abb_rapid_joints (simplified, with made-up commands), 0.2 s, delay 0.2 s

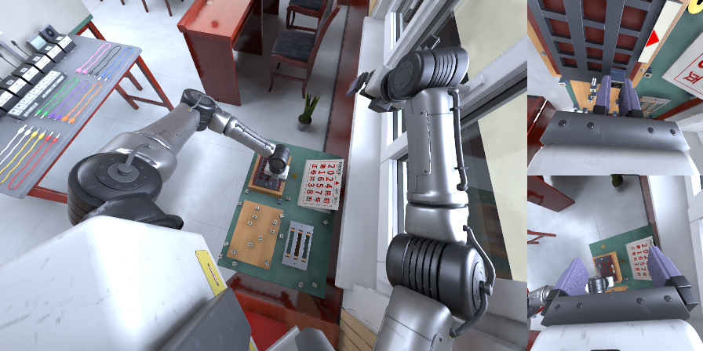R joints 79 -12 -59 57 56 -77 28, 632 205 517, 35 45 -82, 57 -80 -19, 94. L joints 46 51 -86 100 68 -66 -88, 385 257 111, -16 -13 -98, 66 -75 0, 16. Torso joints 511. Base. Head 57 68. Camera 191 48 874, 20 31 -93, 84 -54 0
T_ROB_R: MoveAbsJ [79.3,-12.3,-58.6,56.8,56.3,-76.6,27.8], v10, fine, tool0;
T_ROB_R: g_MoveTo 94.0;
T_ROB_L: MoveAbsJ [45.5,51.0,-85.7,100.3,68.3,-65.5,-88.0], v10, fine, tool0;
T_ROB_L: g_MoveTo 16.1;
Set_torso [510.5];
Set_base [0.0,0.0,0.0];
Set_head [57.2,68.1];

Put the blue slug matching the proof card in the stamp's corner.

T_ROB_L: MoveAbsJ [44.7,51.7,-84.7,99.5,71.1,-63.2,-91.1], v20, fine, tool0;
T_ROB_L: g_MoveTo 7.6;
Set_base [-0.1,-0.1,0.0];
